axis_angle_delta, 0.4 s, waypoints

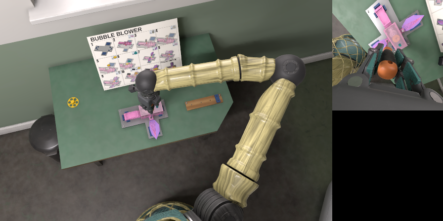R 569 -308 947, 0 0 -100, 28 -96 0, 30. Base. Camera 155 -78 2141, 28 -21 -94, -61 -79 0

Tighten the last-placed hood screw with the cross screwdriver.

position: 0.3 -0.1 0.0; rotation: 0.00 0.00 1.00 47.5; gripper: 2.0
base: 0.0 0.0 0.0
